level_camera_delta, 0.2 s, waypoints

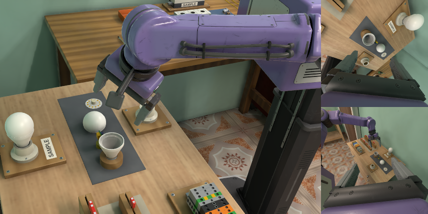R 80 195 970, -23 48 -85, -96 -24 12, 94. L -41 448 587, -24 90 36, -82 -39 42, 94. Camera 626, 5 61 79, 100 -9 0

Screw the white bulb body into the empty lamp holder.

R500500500500500500500 L482548506481419461500
